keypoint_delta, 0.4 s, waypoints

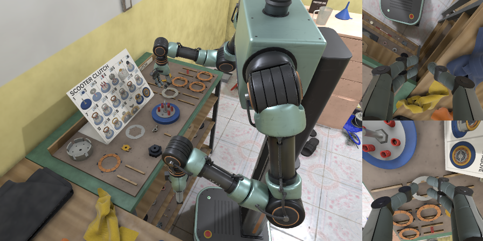R -107 819 1078, -2 100 7, -82 -6 57, 13, tips 0 -16 145, 12 15 146, -12 14 146. L -16 781 421, 0 100 1, 7 1 -100, 17, tips 0 18 146, 12 -16 147, -12 -16 147. Base. Camera 940, -1 71 70, 100 1 0

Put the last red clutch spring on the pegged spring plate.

R565521634496500493501500500t500499500i500500500m500501500 L500500500t500501500i500500500m500500500 B500500500
